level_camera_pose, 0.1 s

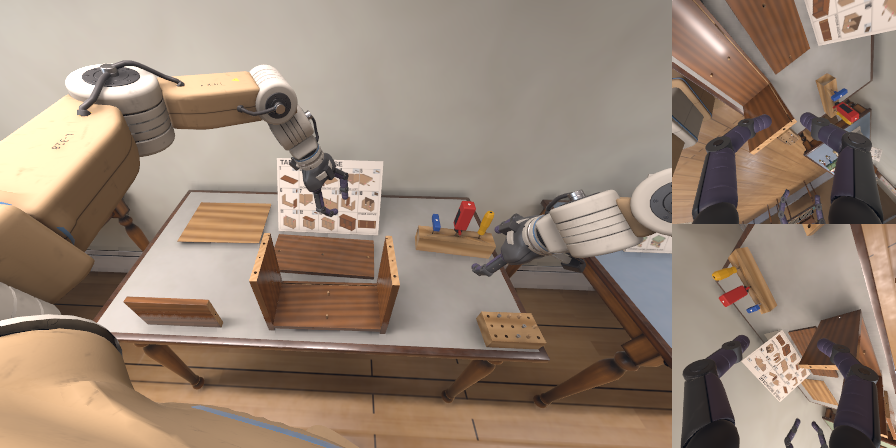R 319 421 360, 3 83 55, -58 46 -67, 80, tips 0 -49 146, 0 48 147. L 7 430 515, 39 91 13, 52 -34 79, 33, tips 0 27 144, 0 -22 144. Base. Head 28 44. Camera 809, 0 70 72, 100 0 0
R580605340503583555442546433080t500500500i500500500 L502607379539591513552466579033t500500500i500500500 B500500500 E500500

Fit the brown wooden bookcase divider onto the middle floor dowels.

R580605340503583555442546434080i500499500 L489609375532594513549472582009t500494498i500505497
